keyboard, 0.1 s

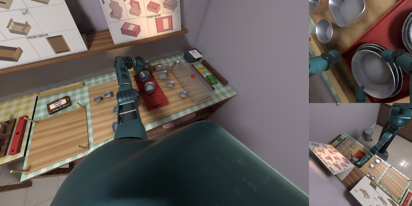R -67 565 627, 38 87 32, -66 50 -56, 77, tips 0 -46 152, 40 23 152, -41 24 153. Base. Head -42 59. Camera 651, 0 85 52, 100 0 0

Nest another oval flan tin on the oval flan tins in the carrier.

> a1 f2 w1 x15
